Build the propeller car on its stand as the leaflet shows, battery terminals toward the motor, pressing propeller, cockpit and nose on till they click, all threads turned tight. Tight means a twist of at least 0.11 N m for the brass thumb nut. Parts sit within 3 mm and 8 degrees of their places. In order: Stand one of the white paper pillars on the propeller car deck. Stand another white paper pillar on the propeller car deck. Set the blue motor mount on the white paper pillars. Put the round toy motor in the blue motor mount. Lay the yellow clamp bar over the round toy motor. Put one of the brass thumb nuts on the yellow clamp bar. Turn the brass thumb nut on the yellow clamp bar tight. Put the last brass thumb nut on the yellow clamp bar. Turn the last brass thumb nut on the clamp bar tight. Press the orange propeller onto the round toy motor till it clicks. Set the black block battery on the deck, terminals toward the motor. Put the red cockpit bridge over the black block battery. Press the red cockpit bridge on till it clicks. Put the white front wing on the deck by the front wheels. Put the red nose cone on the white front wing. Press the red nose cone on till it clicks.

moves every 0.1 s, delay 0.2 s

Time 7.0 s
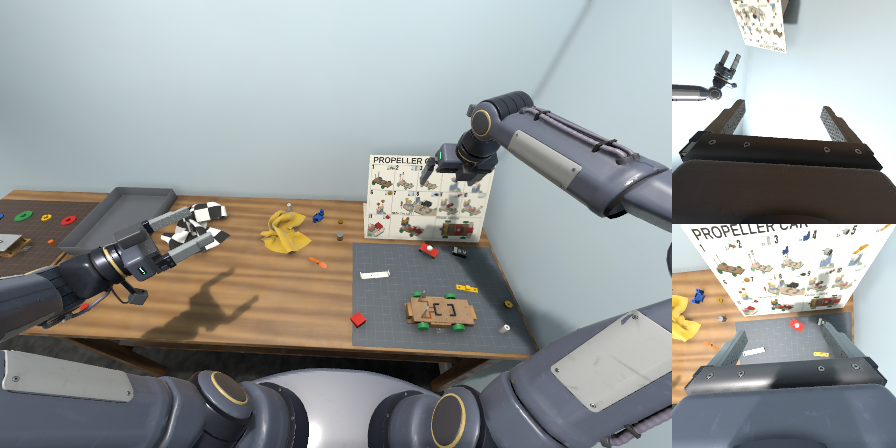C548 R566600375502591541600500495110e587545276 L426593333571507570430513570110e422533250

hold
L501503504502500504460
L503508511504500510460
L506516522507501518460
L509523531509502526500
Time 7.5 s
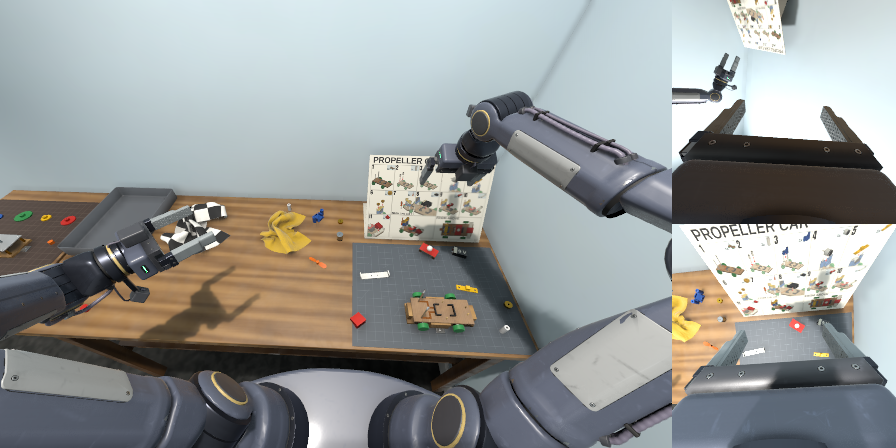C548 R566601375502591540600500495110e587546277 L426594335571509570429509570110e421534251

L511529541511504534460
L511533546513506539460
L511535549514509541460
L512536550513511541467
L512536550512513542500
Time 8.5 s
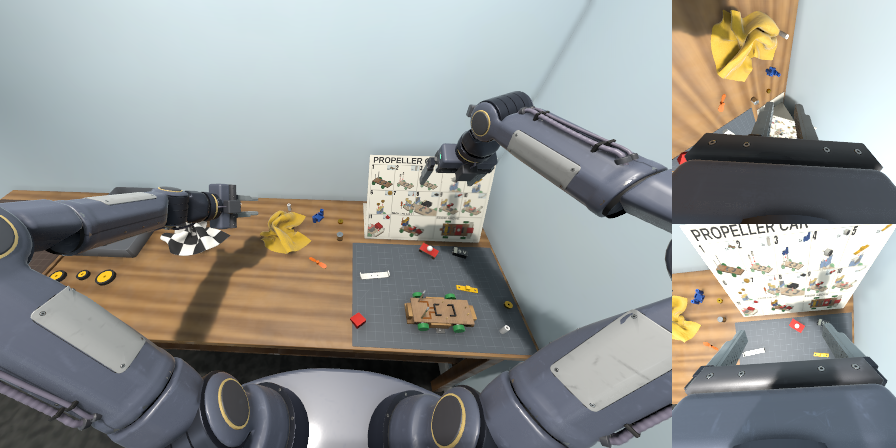C548 R566601375502591540600500495110e587546276 L437627381548563562510426567030e407544278

L510534548503525537500
L509534548501526537500
L509533549499527536500
L509533548498528534500
L508533544496527531500
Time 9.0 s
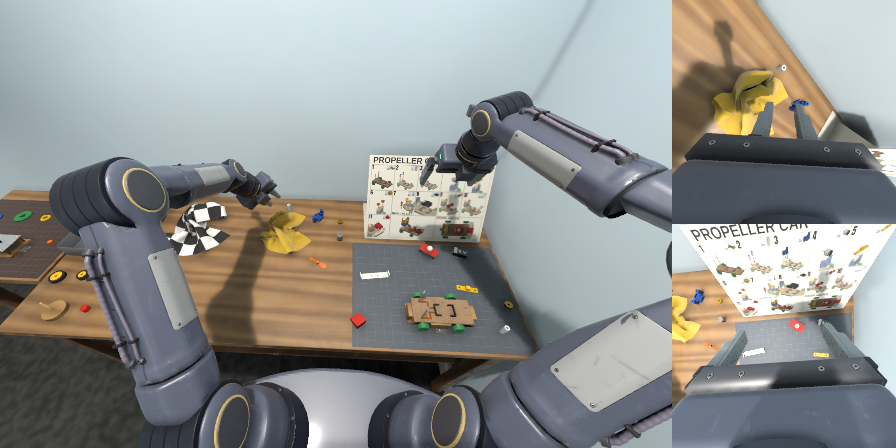C548 R566601375502591540600500495110e587546276 L443645407523584550578454541030e423554307

L506532538495523526500
L504529529496517519500
L502523519497511512500
L500516509499506506500
L499511504
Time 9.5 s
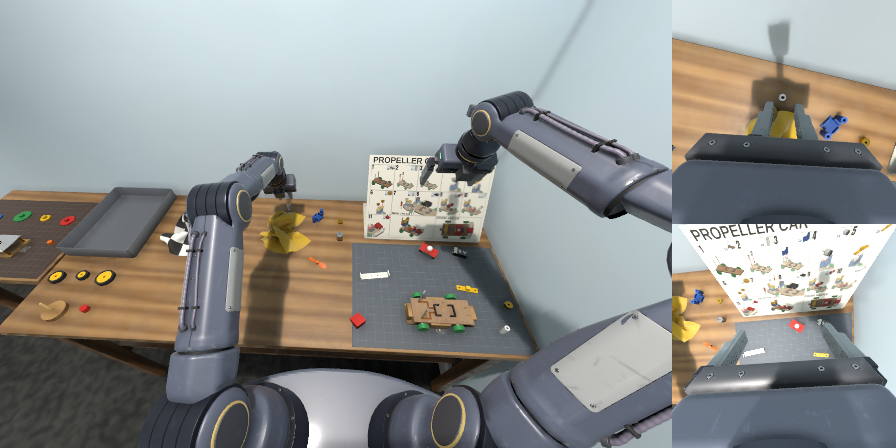C548 R566601375502591540600500495110e587545275 L447662427501592538600496505030e442580329

hold
L499500499
hold
hold
L500499499
hold
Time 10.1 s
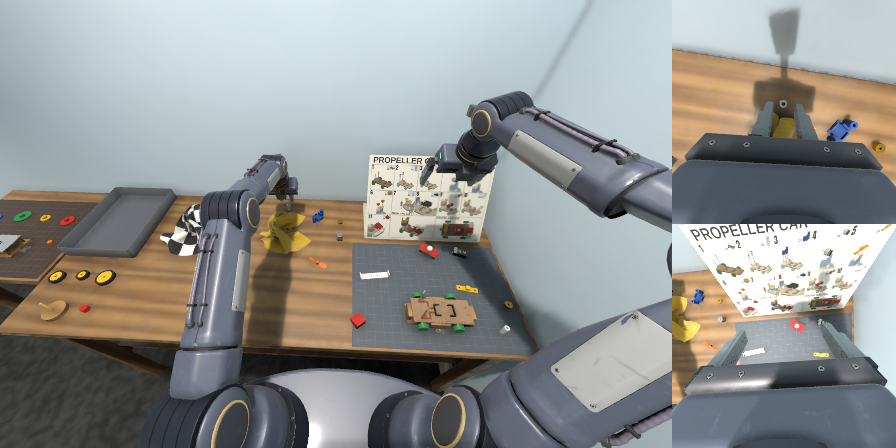C548 R566601375502591540600500495110e587545276 L447666429500593537600500502030e443587332

L500499498
hold
L499498498
hold
hold
L500499499
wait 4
L500504500
L500509500
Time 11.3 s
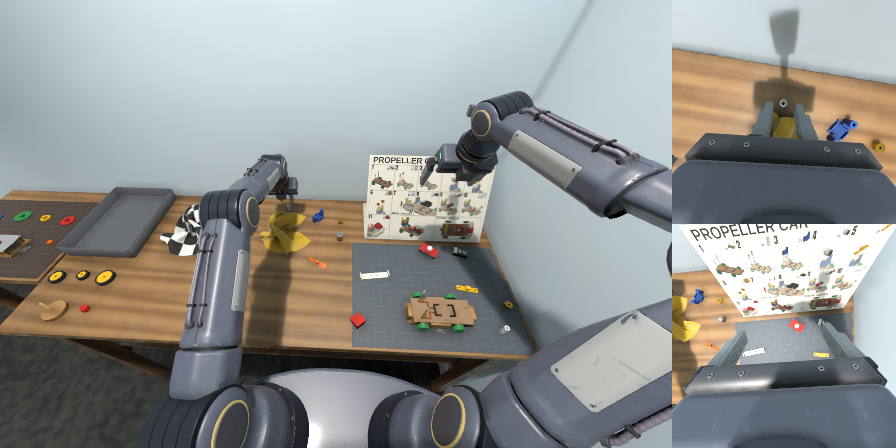C548 R566601375502591540600500495110e587545276 L447665429500593537600500502030e443586332

L500515501
L500518502
L500520503
L499517502
L499512501
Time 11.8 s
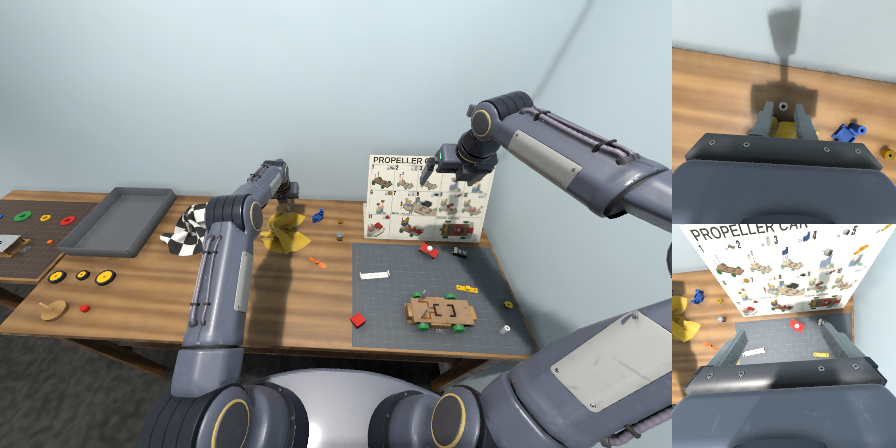C548 R566601375502591540600500495110e587545276 L447672430500593537600500502030e444591333

L500506500
L500503499
hold
hold
L500499499
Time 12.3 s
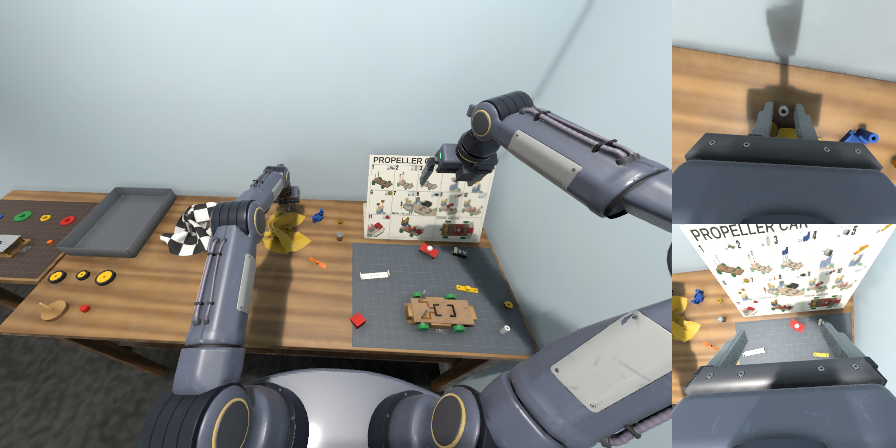C548 R566601375502591540600500495110e587545276 L447677431500593537600500502030e444596335

L500499499500500500482
hold
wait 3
L500499499500500500497
hold
hold
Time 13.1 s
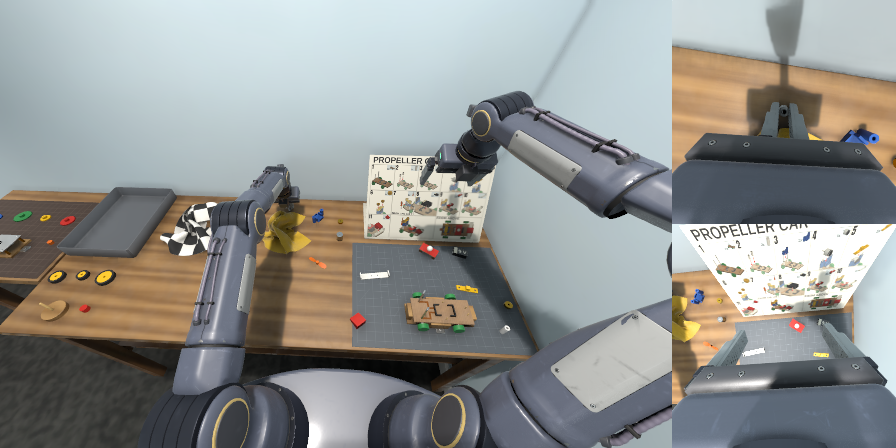C548 R566601375502591540600500495110e587545276 L447677431500593537600500502014e444596335

L499498499
L499494499
L500488498
L503480495500501500500
L507474491500502501500
L516470484499505501500
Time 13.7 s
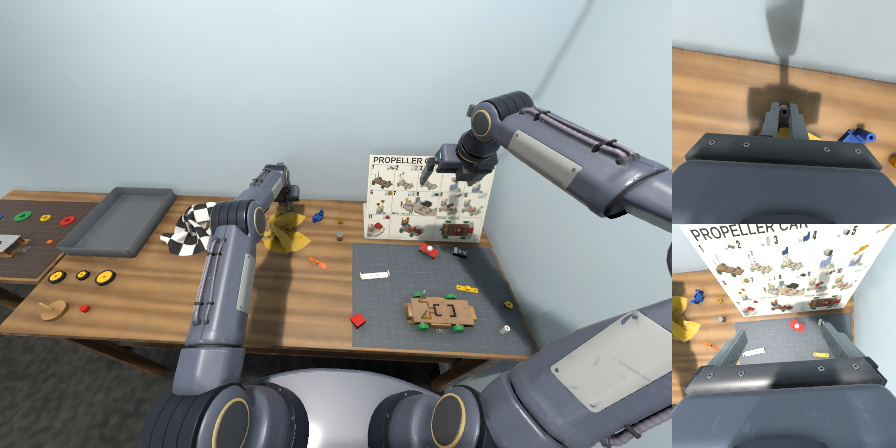C548 R566601375502591540600500495110e587545276 L447675431500593537600500502013e444595334

L525470476498508501500
L533473468497512500500
L539476462497514500500
L542477459498515501500
L543477458498515501500
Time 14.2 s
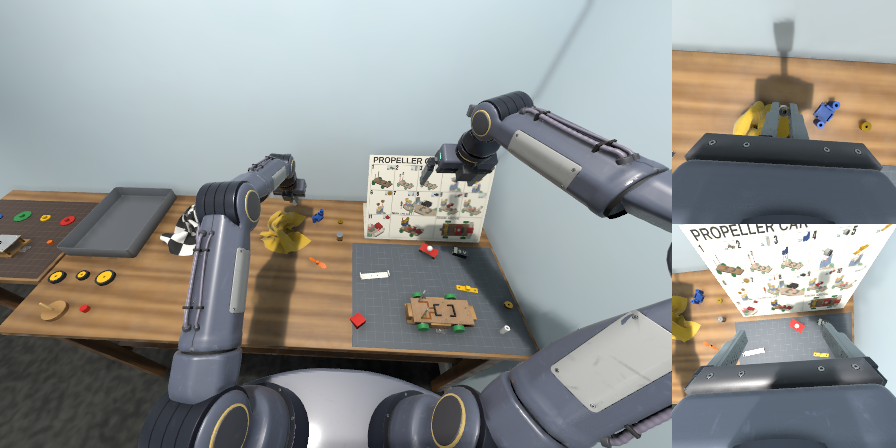C548 R566601375502591540600500495110e587545276 L457661421503594535599501490013e446577328

L543477457498515500500
L543478457497515500500
L542478458498515500500
L543478458498515500500
L543479458499515500500
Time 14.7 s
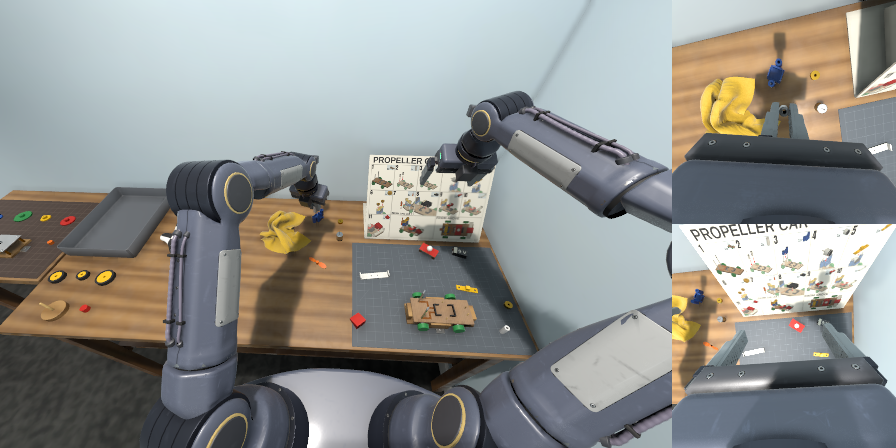C548 R566601375502591540600500495110e587546276 L479650400511595530593501463013e450559316

L543481458499515500500
L544486457499515499500
L544491456499515499500
L545496456500515499500
L545499456500515499500
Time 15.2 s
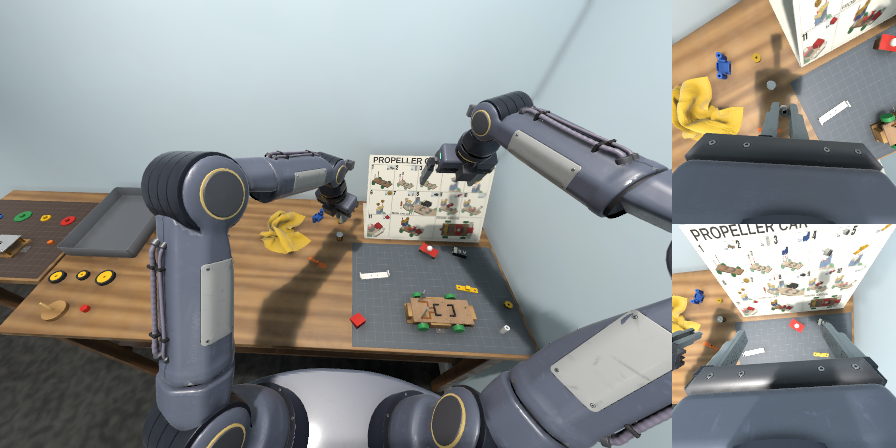C548 R566601375502591540600500495110e587546276 L502640378518595524580500440013e453548305

L545501456500515499500
L545501456500515498500
L545501455501515498500
L545501455501515498500
L544502456501515498500
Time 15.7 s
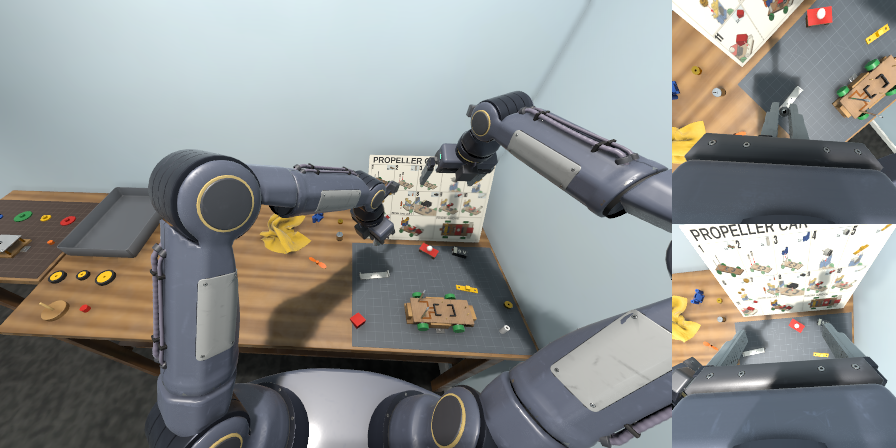C548 R566601375502591540600500495110e587546276 L527639355526595519560499420013e460545299

L544502456501515497500
L538505462501513497500
L531509469501510498500
L521513479501507499500
L512514486501504499500
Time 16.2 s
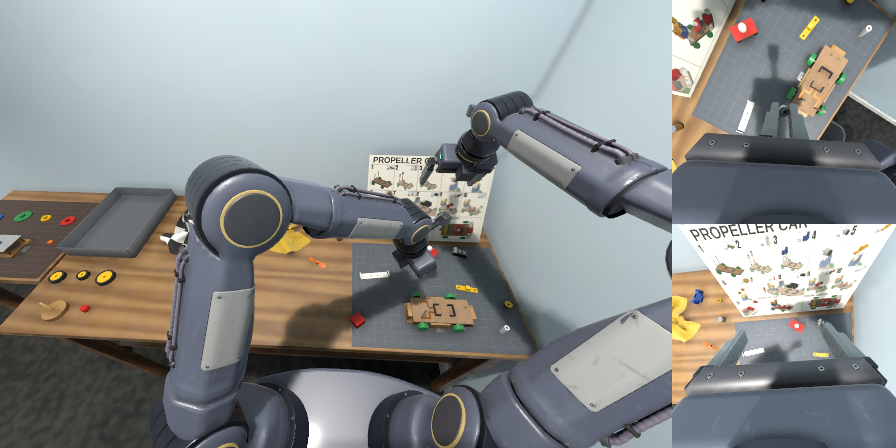C548 R566601375502591540600500495110e586546276 L550641333534593513537499407013e469546296

L505512493
L501508497500501499500
L499505499
hold
hold
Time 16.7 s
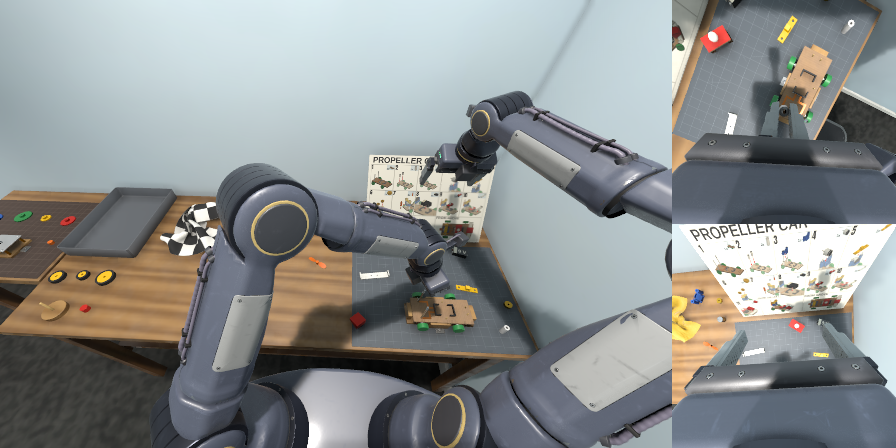C548 R566601375502591540600500495110e586546276 L557648327536593511530500405013e475548296

R499499499
hold
hold
hold
L498499500
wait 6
L499500499
L498502498
L497504498501500499500
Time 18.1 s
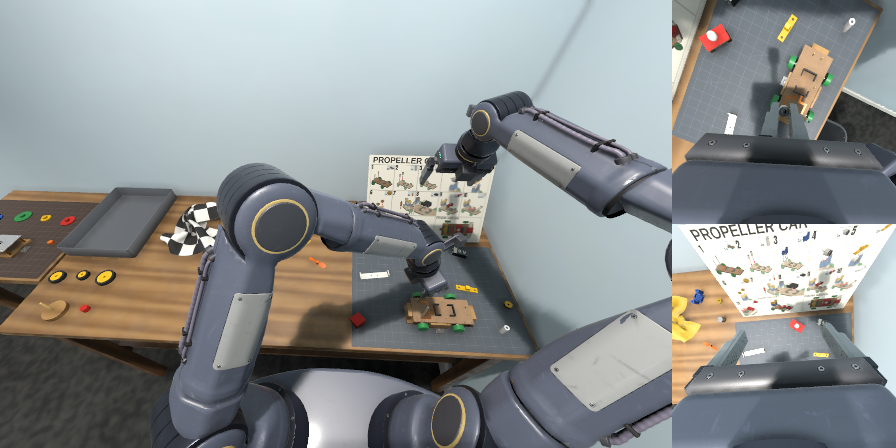C548 R566601375502591540600500495110e586546276 L556648327536593511530500405013e475549297

L497506498
L498509499
L499512499
L499517499
L499521499
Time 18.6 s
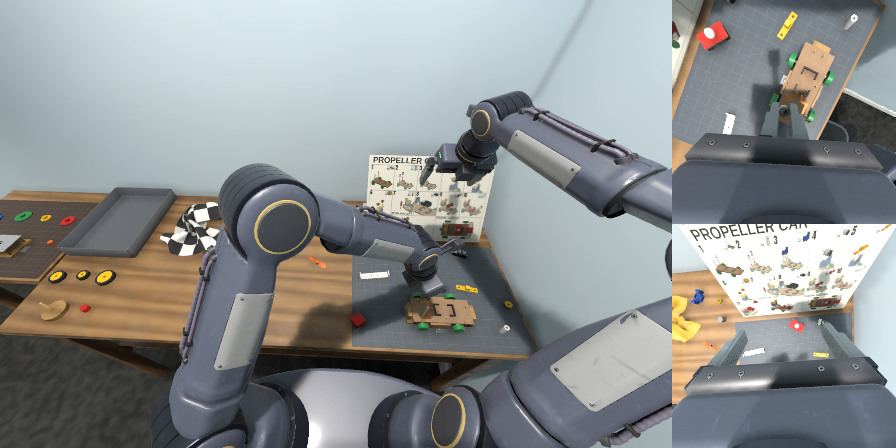C548 R566601375502591540600500495110e587546276 L556651326537592512530500405014e476549297

L499523499
L499522499
L499520499
L499518499
L499511499
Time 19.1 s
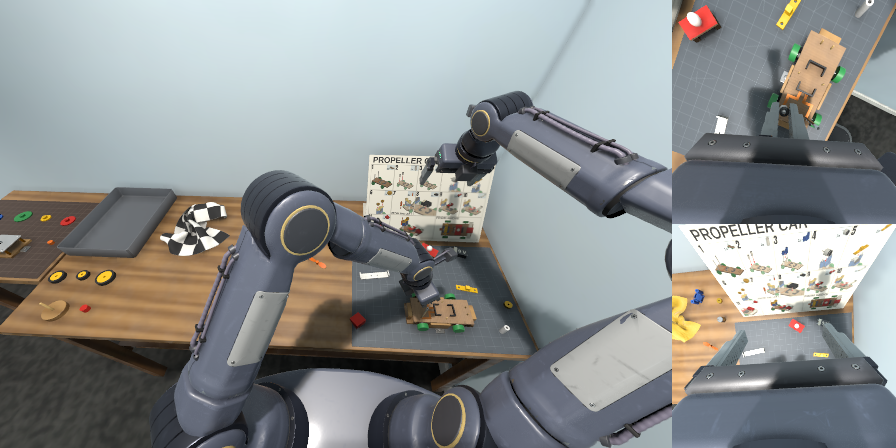C548 R566601375502591540600500495110e586546276 L556662326537592512530500405013e481554299

L499506499
hold
L499500499
hold
hold
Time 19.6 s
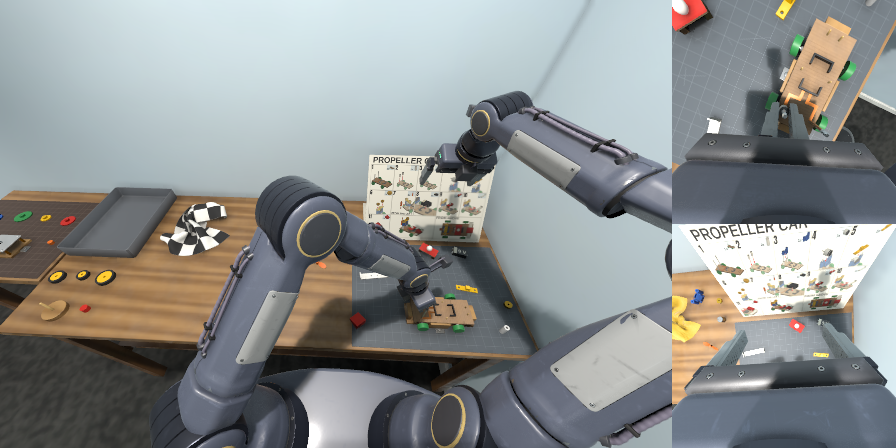C548 R566601375502591540600500495110e586546276 L556668326536592512530500405013e484556301

L499499499500500500517
hold
hold
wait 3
L499497500
L499492500
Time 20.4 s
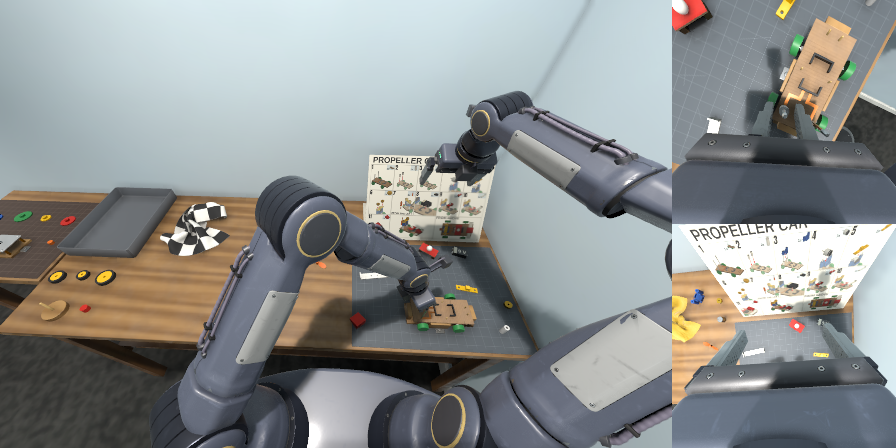C548 R566601375502591540600500495110e586546276 L556668326536592512530500405030e484556301

L499484499
L499475499
L501469498499498500500
L504464498497494499500
L510468495494487498500
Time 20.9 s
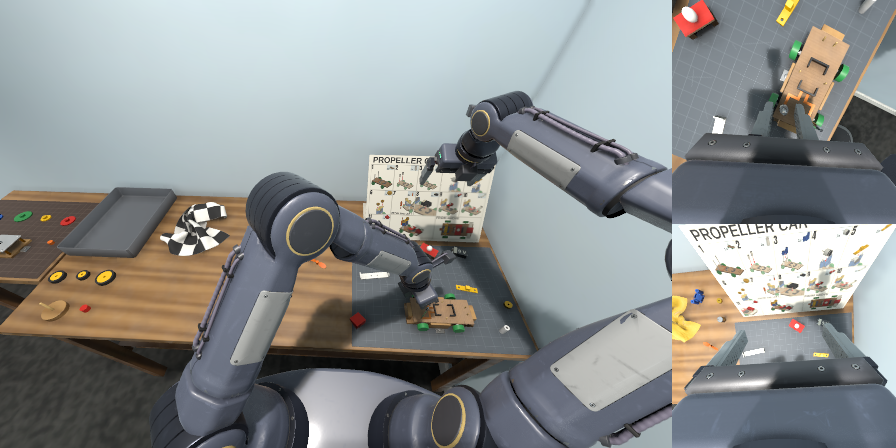C548 R566601375502591540600500495110e586546276 L556662326536592512530500405030e481553299

L518474493489477496500
L526483490484467495500
L533490489479458494500
L536495487477454494500
L537497486476453495500
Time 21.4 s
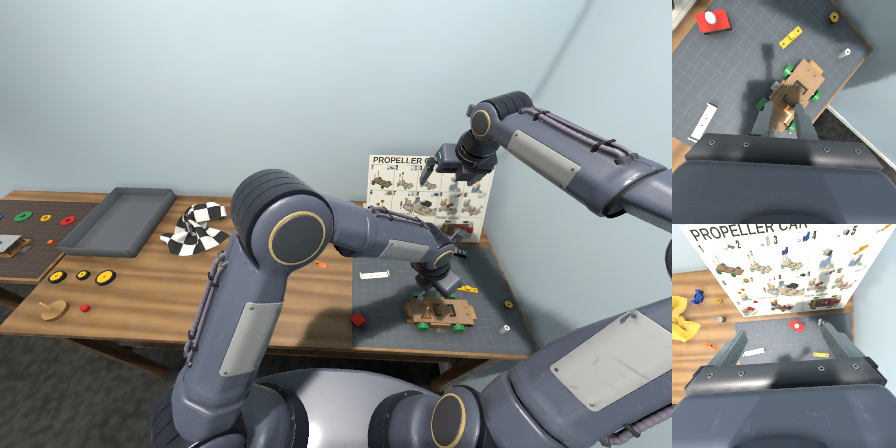C548 R566601375502591540600500495110e587546276 L563647324538592509559484421030e481549293

L537500486475453495500
L536504487475452495500
L535508488475452496500
L534512487474453497500
L534515488474454498500
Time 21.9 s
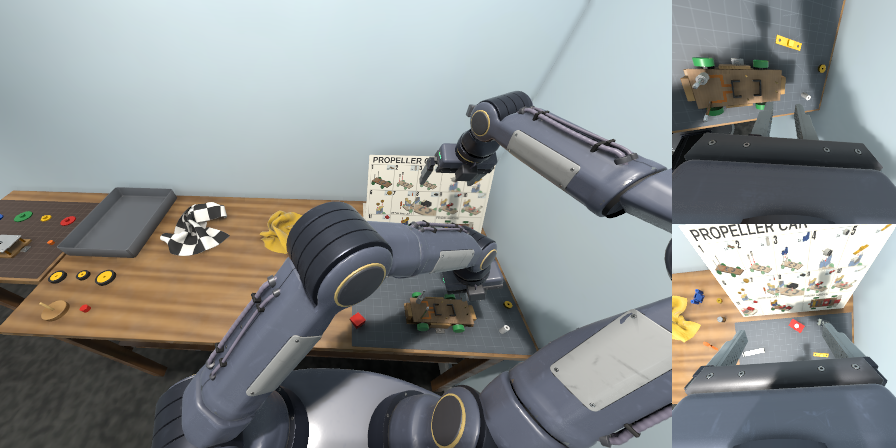C548 R566601375502591540600500495110e586546276 L583647317541591502591459504030e497556285

L534517488473453499500
L532517488475456499500
L529518489477460500500
L525519490481467500500
L519519493486477500500
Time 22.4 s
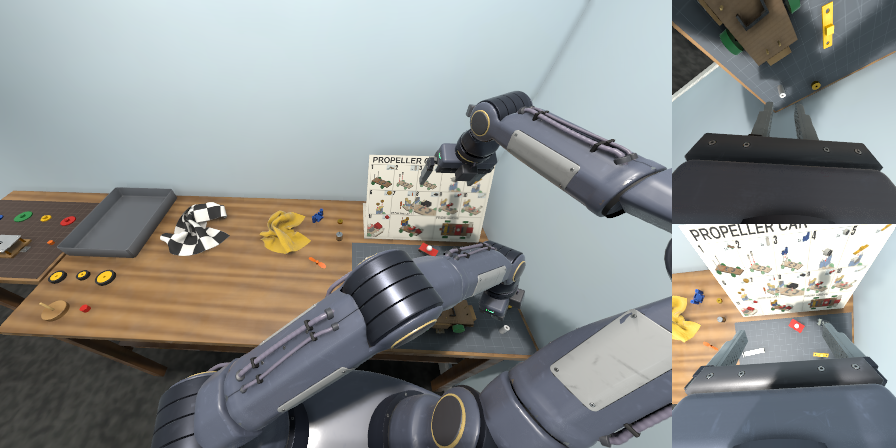C548 R565601375502591540600500495110e586546276 L601655312544590495550480584030e512570280

L511515496492487500500
L505511498497494500500
L502506499
L500502499
L499500500500500499500
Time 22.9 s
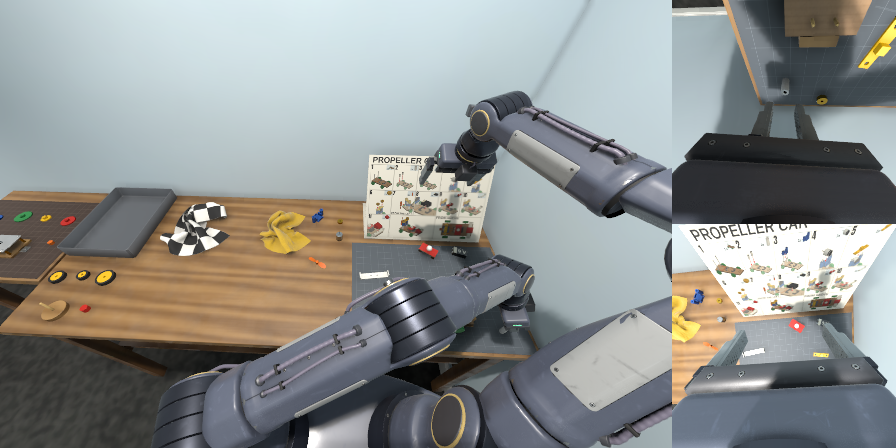C548 R565601375502591540600500495110e586546276 L610664309546589492516501599030e519582279

hold
hold
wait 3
L500503499
L501508499
L502515498
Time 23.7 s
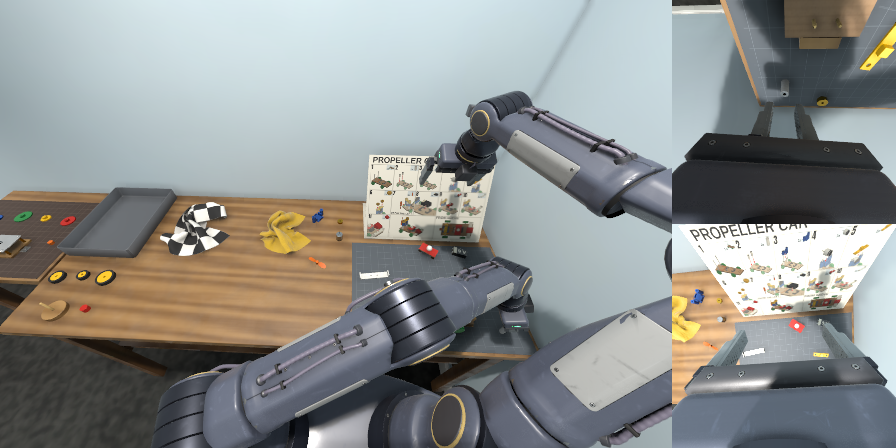C548 R565601375502591540600500495110e586546276 L611665309546588492515501599030e519583279

L504519498
L504519498
L503517499
L502511499
L501507499
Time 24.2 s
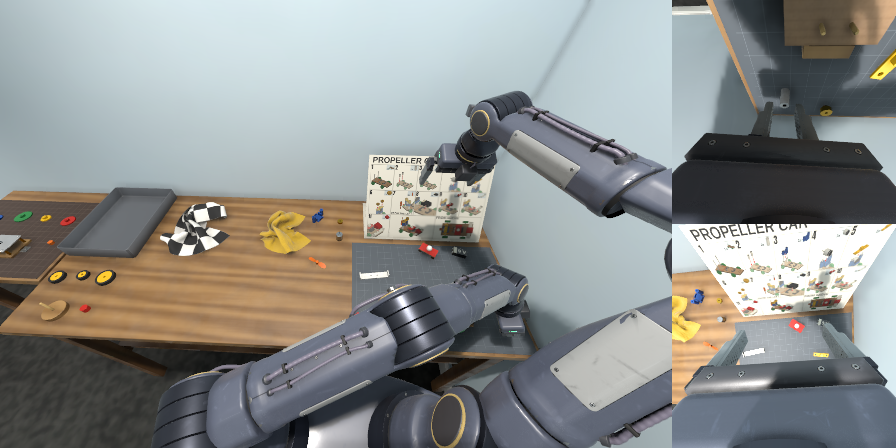C548 R565601375502591540600500495110e586546276 L612673308546588492515501599030e521589280

hold
hold
hold
L499499499501500500481
hold
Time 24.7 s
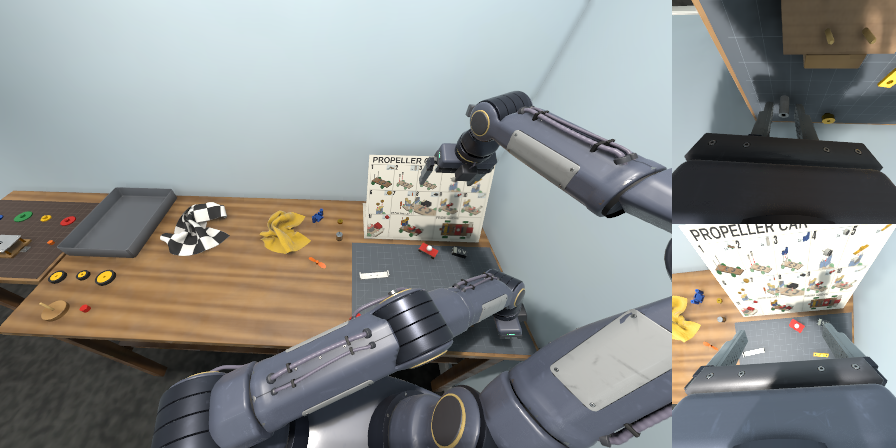C548 R565601375502591540600500495110e586546276 L613677308546588492515501599030e522592280

hold
hold
hold
hold
L499496499
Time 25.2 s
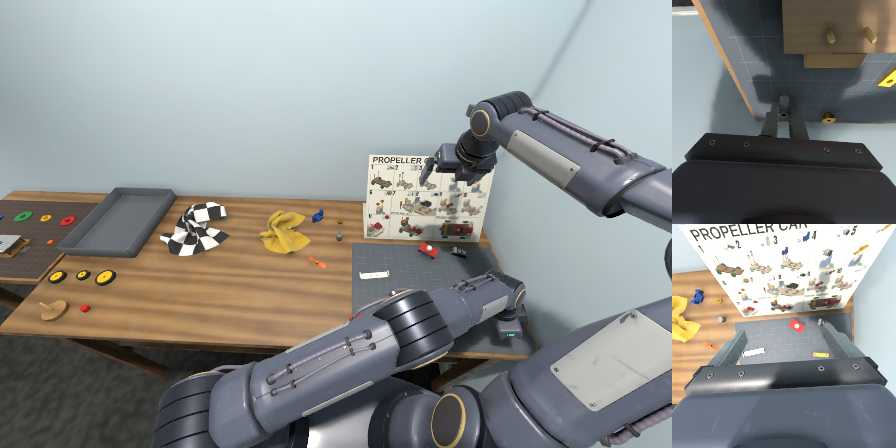C548 R565601375502591540600500495110e586546276 L613677308546588493515500599014e522592280

L499491499
L496484499
L492476500
L483470501500499500500
L471467502
L459469503500498500500
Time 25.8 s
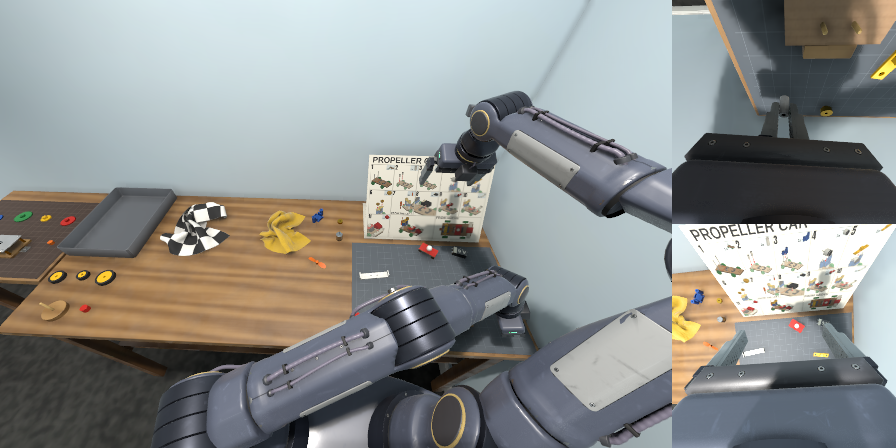C548 R565601375502591540600500495110e586546276 L612671308546588493515500599014e521587279

L450471505500497500500
L443473505500497500500
L442474506500497500500
L442475506500497501500
L442475506500497501500
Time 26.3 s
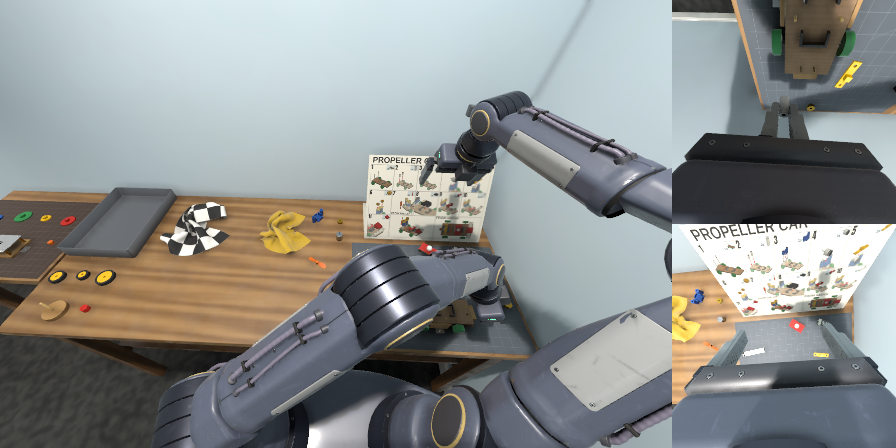C548 R565601375502591540600500495110e586546276 L590655311547588495511500599014e506561279

L445479505500497501500
L452485505500497500500
L464495504
L477504503
L487509500499499501500
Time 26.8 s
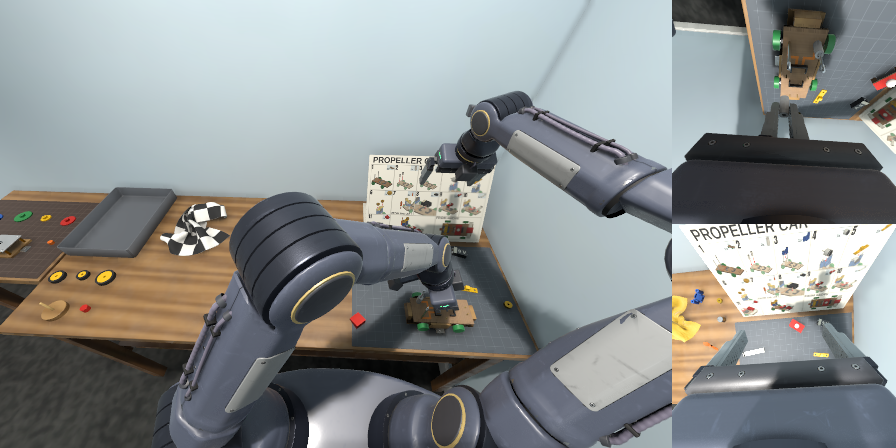C548 R566601375502591540600500495110e587546276 L562644314547588498506499600014e484544278

L494509500
L498506499
L499503499
hold
hold
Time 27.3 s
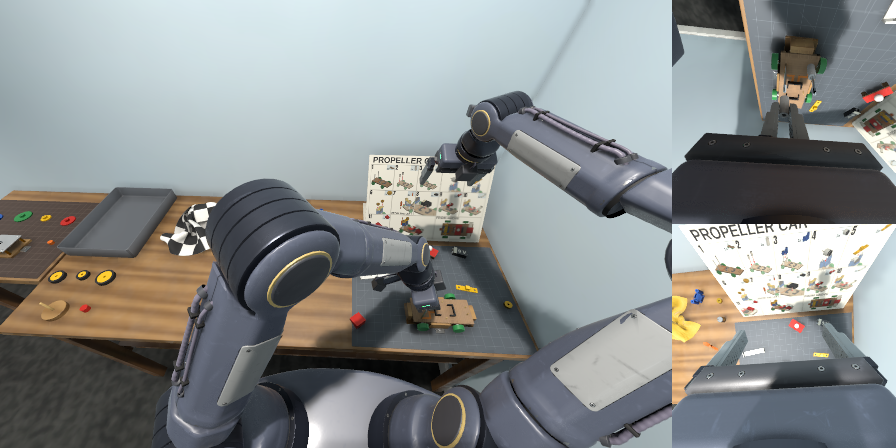C548 R566601375502591540600500495110e586546276 L556648314547588498504500600014e481543281

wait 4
L499500499
L499502499
L499505499501500499500
L499507499
L499509499
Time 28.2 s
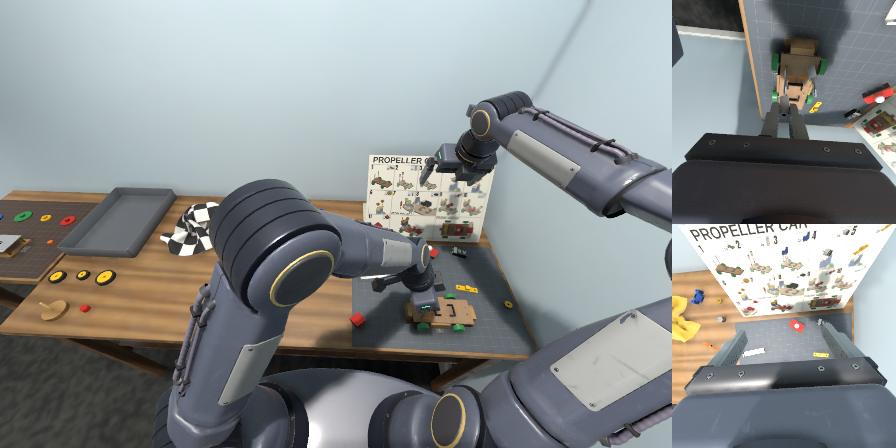C548 R566601375502591540600500495110e586546276 L556649314547588498504500600014e482543281

L499512499
L499516499
L499520499
L499523499
L499524499
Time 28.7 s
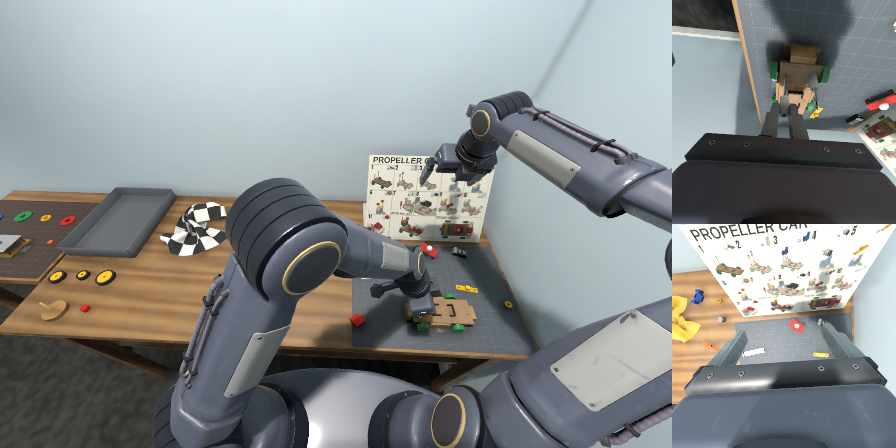C548 R566601375502591540600500495110e586546276 L556656314547588498504499600014e483546285

L499521499
L499517499
L499511499
L499506500
hold
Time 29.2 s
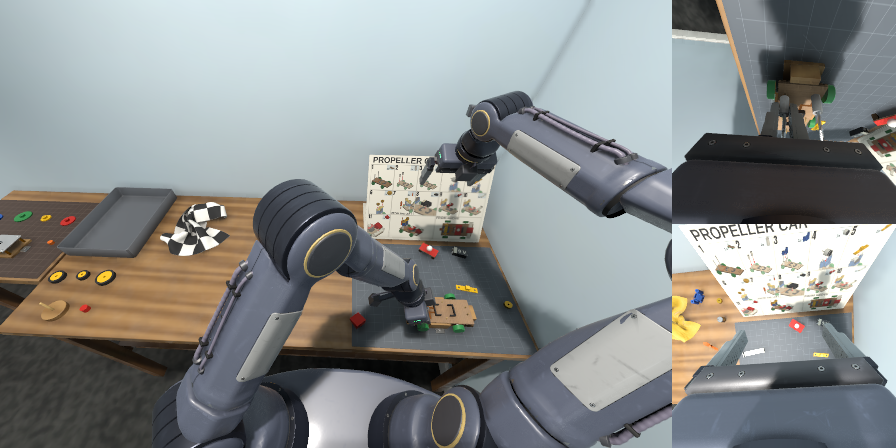C548 R566601375502591540600500495110e586546276 L556667314547588498504500600014e486552292

hold
hold
L499499499500500500537
hold
hold
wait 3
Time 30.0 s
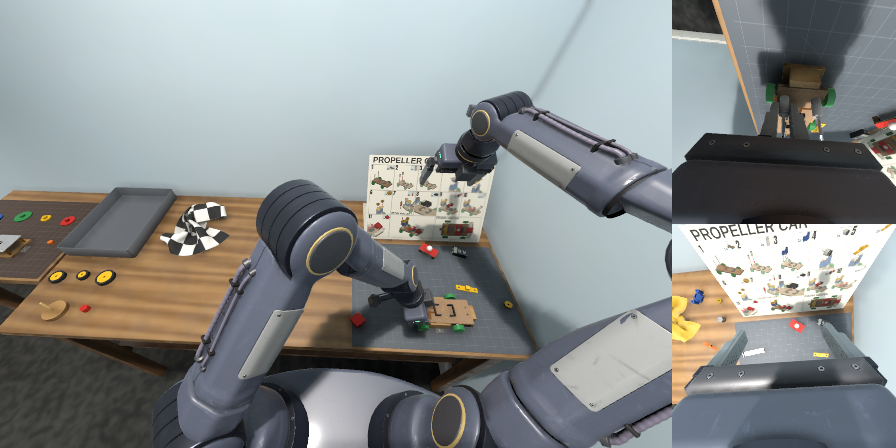C548 R566601375502591540600500495110e586546276 L556668314547588498504500600022e487553294

hold
hold
L499497499
L499493499
L499485499
L499476499
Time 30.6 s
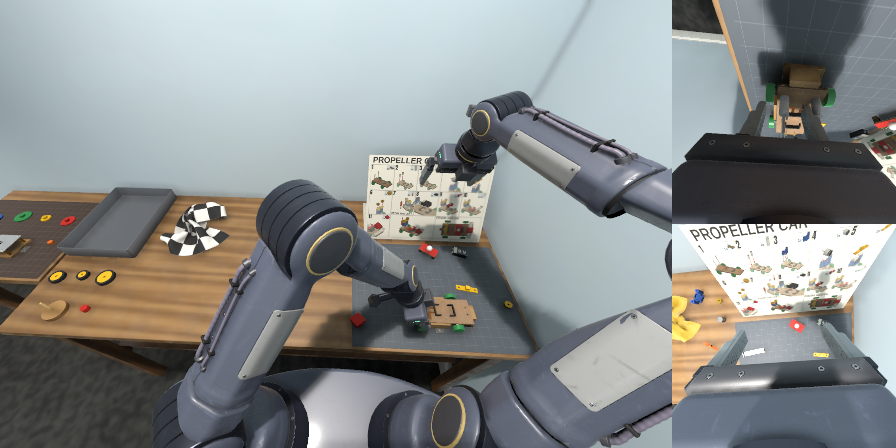C548 R566601375502591540600500495110e586546276 L556668314547588498504500600051e486553293

L498469501
L495466504500499500500
L489470512500496501500
L482479521499494501500
L474489532499491502500
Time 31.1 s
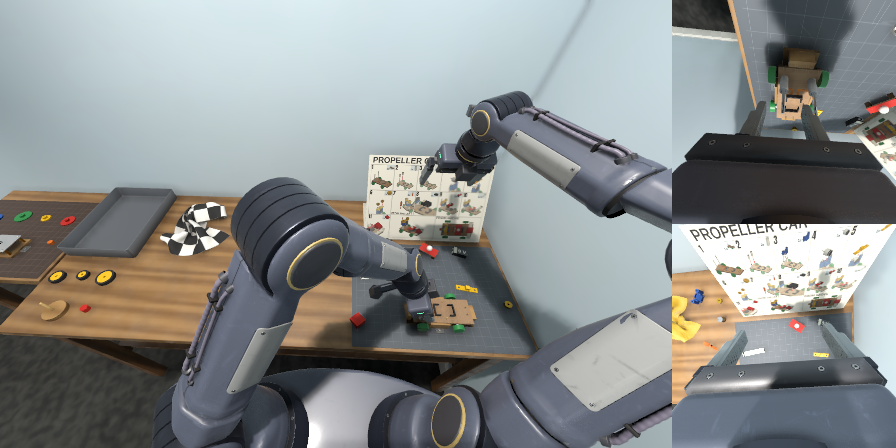C548 R566601375502591540600500495110e586546276 L555655315548588499504500600051e483546285

L466499541499489502500
L462503546500487502500
L461505548500486502500
L461506547500486502500
L459506549500486502500
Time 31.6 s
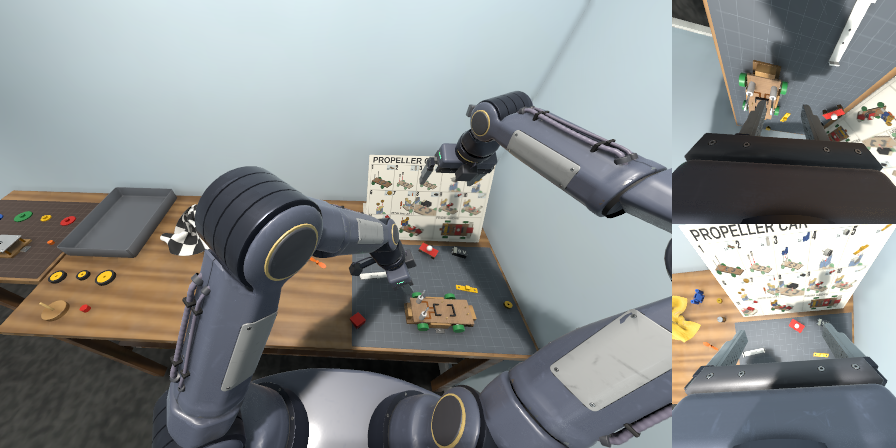C548 R566601375502591540600500495110e587546276 L541650333544589505486501599051e477544287

L460506548500487501500
L460506548501486501500
L461506547501486501500
L460505548501486501500
L460505548501486500500
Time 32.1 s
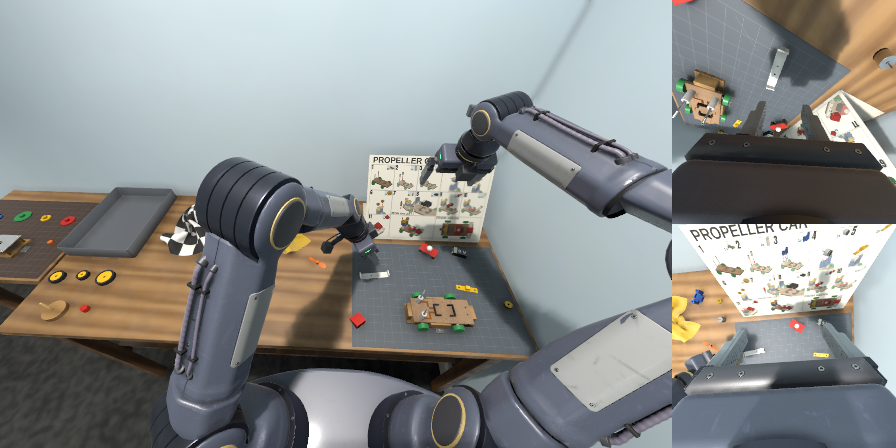C548 R566601375502591540600500495110e587546276 L520654359539591516462501593051e472548297

L461505547501486499500
L460505548501486499500
L460506548501486499500
L461506547502487499500
L461505548502486499500
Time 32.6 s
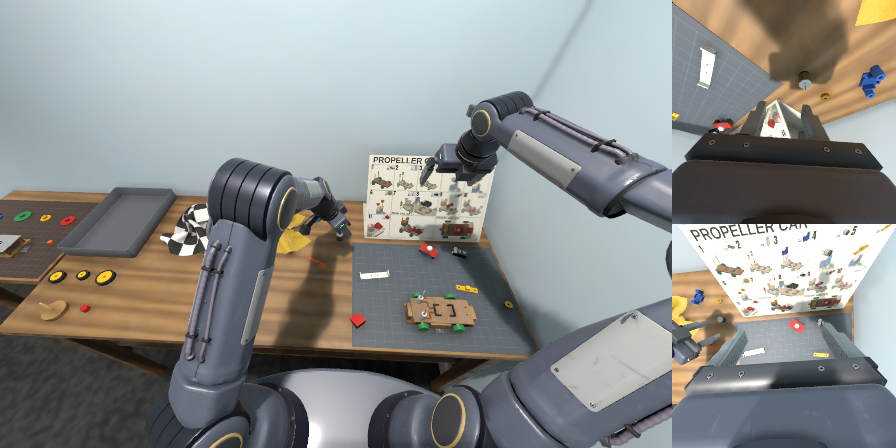C548 R566601375502591540600500495110e587546276 L499657385534590526440500580051e468555309

L462506546502487499500
L468509540502489498500
L474512533502491498500
L484513524501493499500
L491512514501496500500
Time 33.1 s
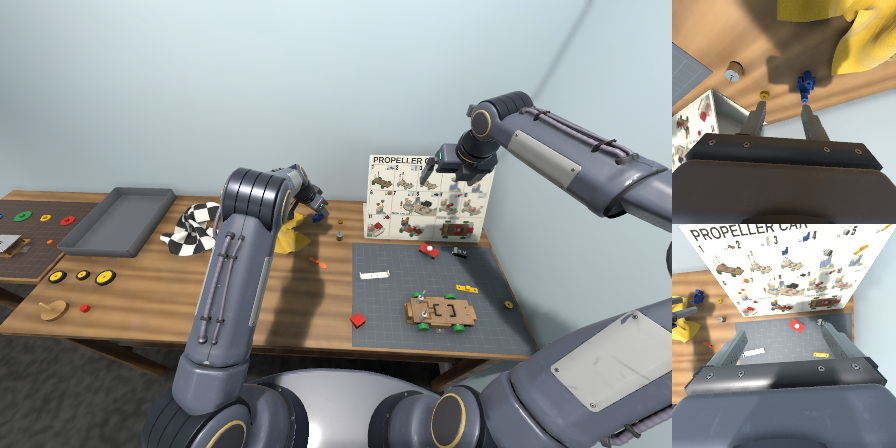C548 R566601375502591540600500495110e587546276 L480661409529589535423500564051e463568321

L497509506
L500505502
hold
hold
hold
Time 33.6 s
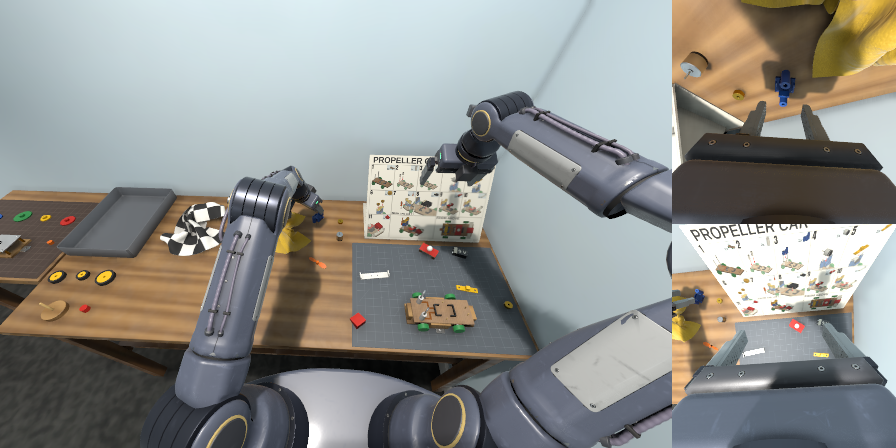C548 R566601375502591540600500495110e587545276 L476667417527588538419500559051e462576326

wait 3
L500504500
L501509501
L502517502
L503520503
L503521503
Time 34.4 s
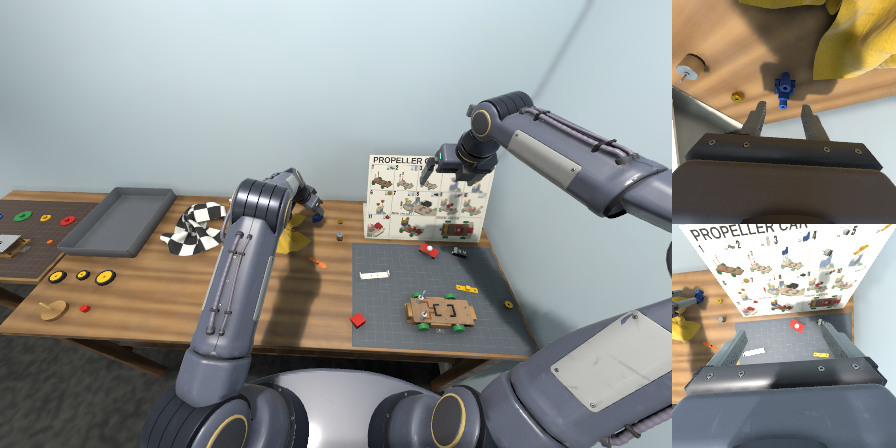C548 R566601375502591540600500495110e587546276 L476669417527588538419500558051e462578327

L503518503
L501513502
L501507500
L500502500
hold
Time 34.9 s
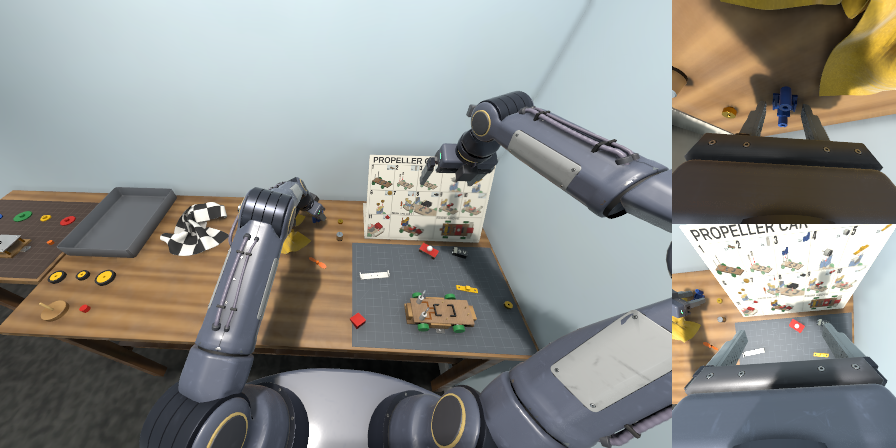C548 R566601375502591540600500495110e587545276 L477679419527588538419500559051e462585330

hold
hold
L500499498500500499480
hold
L499499499
hold
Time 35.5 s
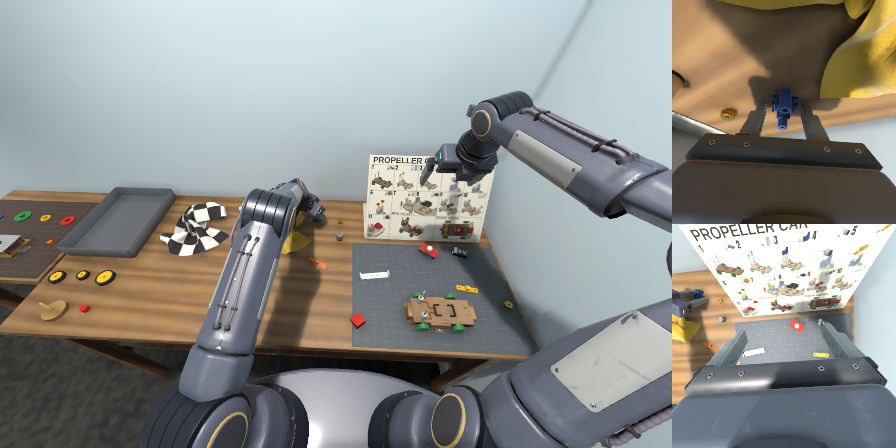C548 R566601375502591540600500495110e587545276 L478680419528588538419500559051e462586330

hold
hold
L500497499
L500492499500500500495
L500483499501502501500
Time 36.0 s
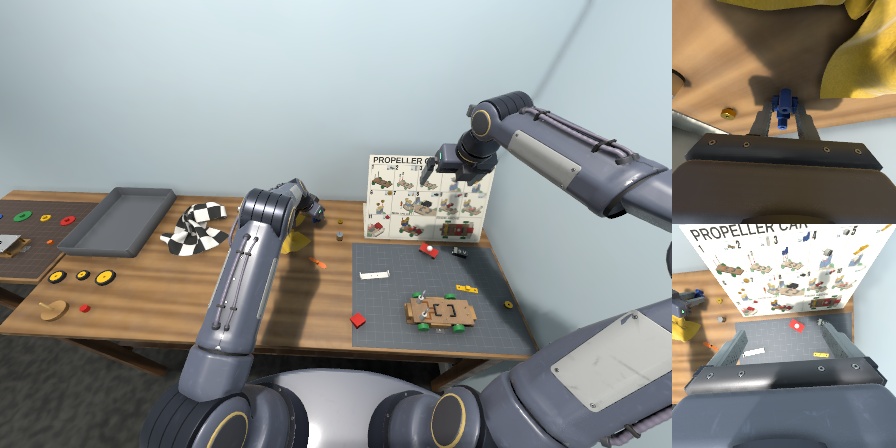C548 R566601375502591540600500495110e587545276 L477680419528588538419500558034e462586330

L500472499502505503500
L500461498504512507500e505480490
L501453496507522511500e504475487
L503447494510532515500
L503444493512540519500
